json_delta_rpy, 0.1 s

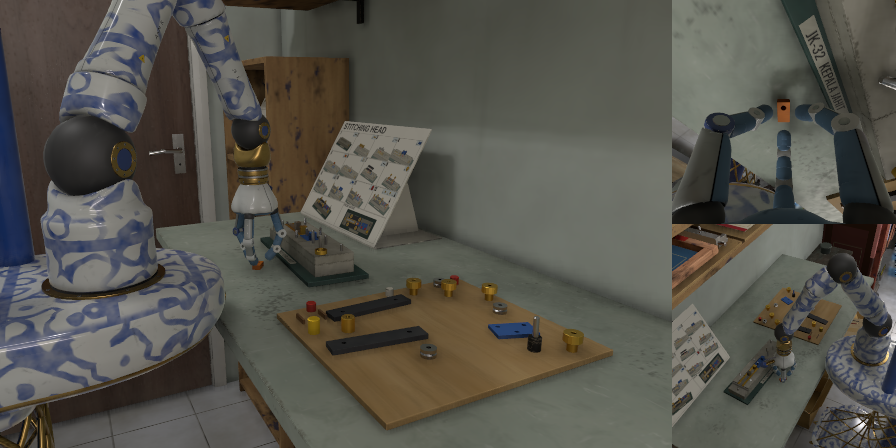R 352 230 29, 0 1 -100, 43 -90 0, 30, tips 0 -23 147, 20 12 146, -20 12 147. Base. Camera 39 -784 351, 42 87 -24, 90 -44 -1

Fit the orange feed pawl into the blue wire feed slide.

{"arm": {"position": {"x": 0.3, "y": 0.2, "z": -3.5}, "thumb": {"thumb_x": 0.0, "thumb_y": 1.7, "thumb_z": -0.5}, "index": {"index_x": -1.3, "index_y": -1.1, "index_z": 0.5}, "middle": {"middle_x": 1.3, "middle_y": -1.1, "middle_z": 0.5}}}
